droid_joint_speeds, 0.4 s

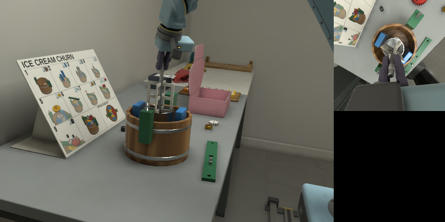R joints 3 28 -25 93 -7 48 5, 595 -228 273, 27 -26 -93, -70 -71 -1, 10. Torso joints 515. Base. Camera 319 650 407, 26 -92 -28, -95 -29 7

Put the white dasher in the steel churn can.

[0.04, 0.14, 0.06, 0.18, 0.16, -0.38, 0.08, 0.90, 0.000, 0.000, 0.000, 0.000]
